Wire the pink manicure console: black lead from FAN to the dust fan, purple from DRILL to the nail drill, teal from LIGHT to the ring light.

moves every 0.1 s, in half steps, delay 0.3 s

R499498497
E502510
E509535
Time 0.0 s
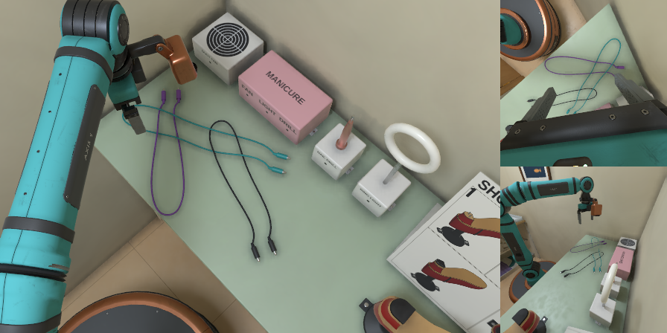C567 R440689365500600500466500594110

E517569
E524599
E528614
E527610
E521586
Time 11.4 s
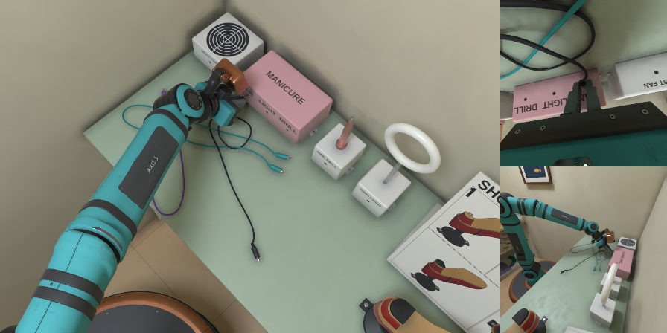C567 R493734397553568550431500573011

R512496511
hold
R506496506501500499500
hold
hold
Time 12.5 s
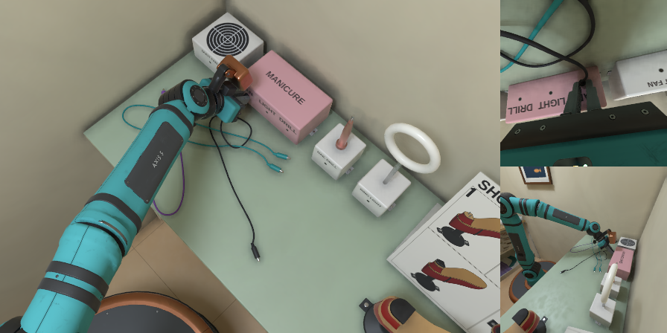C567 R496734399553568550431500572011

hold
hold
hold
R499496499
hold
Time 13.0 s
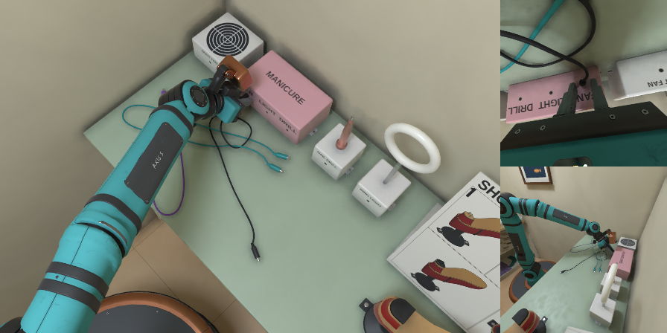C567 R496734399553568550431500572026

hold
R494490494
R490484488501502499500
R485474475501506499500
R482468464500512500503
R484468450500522500500
R487472440500534500500
R491478433500542500500
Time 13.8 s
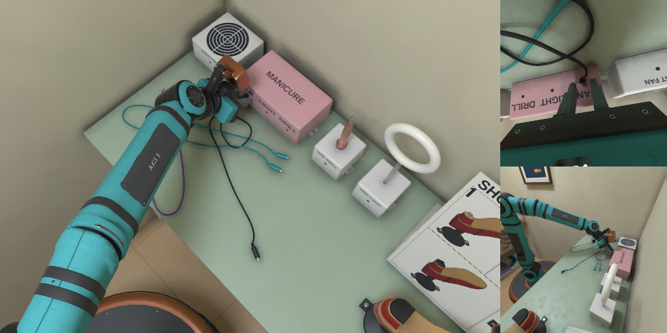C567 R494732397554568550432500573026

R494482431500546500500
R499488428500548500500
R502490426498548499500
R506492426498548499500
R509494424498548499500
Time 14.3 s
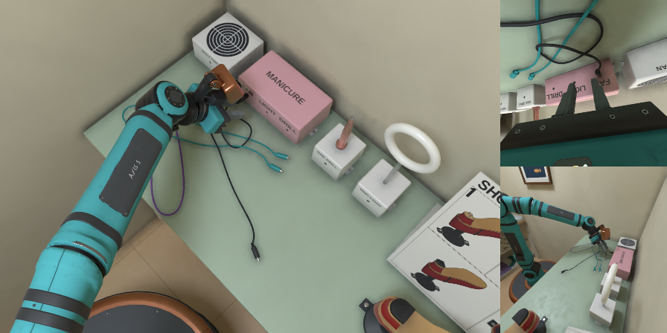C567 R492727385564568536452499587029

R512498424500550500500
R511498425500550500500
R511500425498550500500
R511498425498548500500
R510500424498548500500
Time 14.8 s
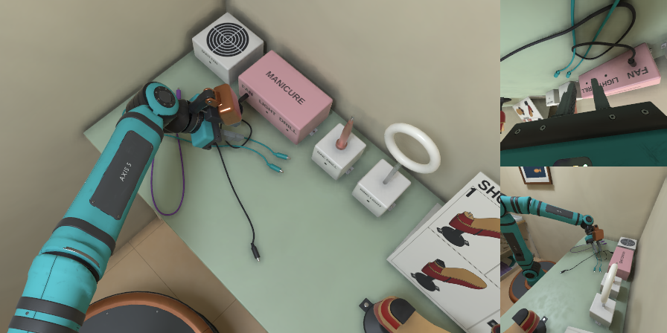C567 R493726369572568511486499599029

R508498423498550500500
R509498424498550500500
R508498424500550500500
R506500425500548500500
R507500424498548501500
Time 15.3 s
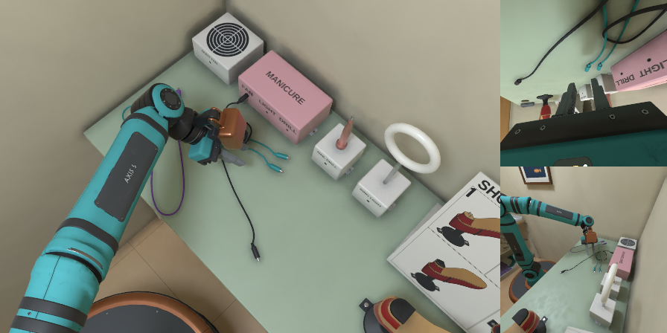C567 R496726352571568484522500598029

R505500427498548501500
R505500428498550501500
R505500427500550500500
R502504428500550500500
R501508426500548500500
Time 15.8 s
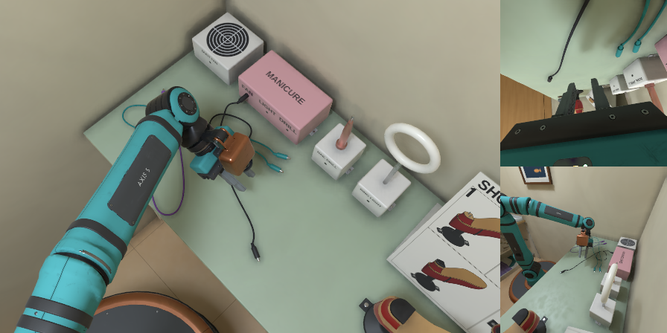C567 R497727336561568460555500583029

R500510428499548501500
R498512433499546502500
R497512439499544502500
R497510451498534499500
R499506463498526499500
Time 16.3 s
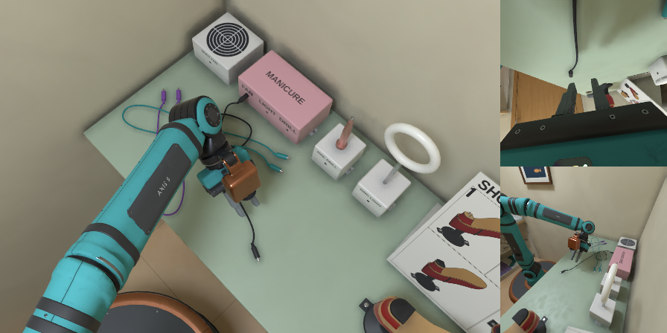C567 R498728321542569441582499558029

hold
hold
hold
hold
R504508484
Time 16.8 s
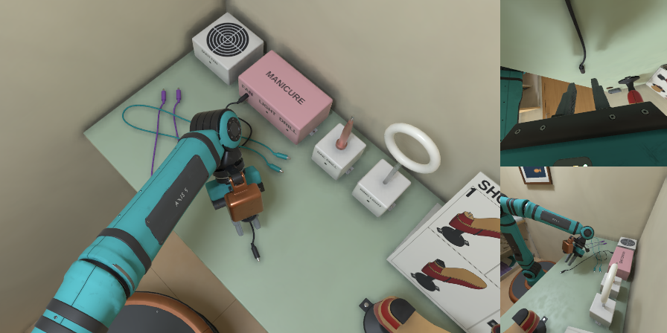C567 R498731311527568432593500536029

R509520471502500501496
R515534454
R517544449
R515546456
R509542471
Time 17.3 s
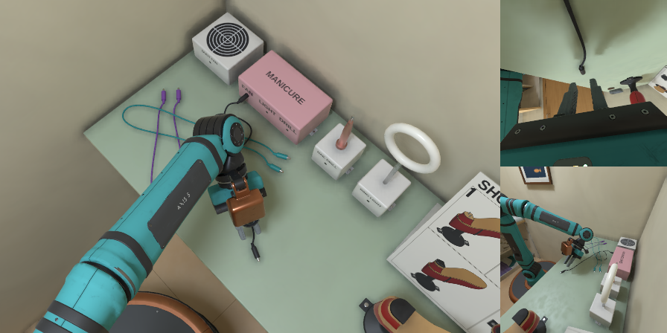C567 R499732309526568432593500536024

R503530486500500500500
R500518494
R499508497
hold
hold
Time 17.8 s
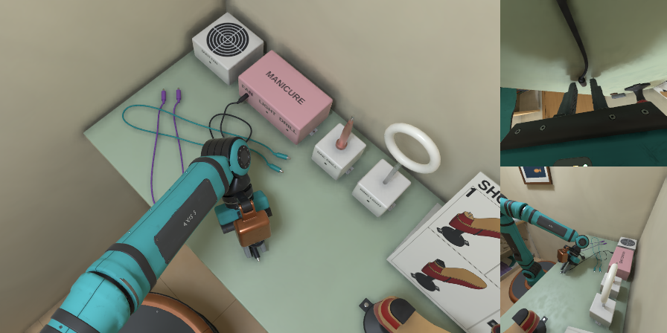C567 R502742302526568432594500535025

R499500497500500500475
hold
hold
hold
hold
hold
